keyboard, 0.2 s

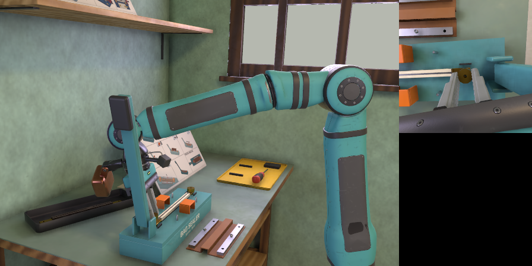R -109 410 905, 30 95 -6, -20 0 -98, 22. Camera 1305, 1 21 98, 100 -3 0

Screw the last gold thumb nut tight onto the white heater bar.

> d1 f4 q1 x22
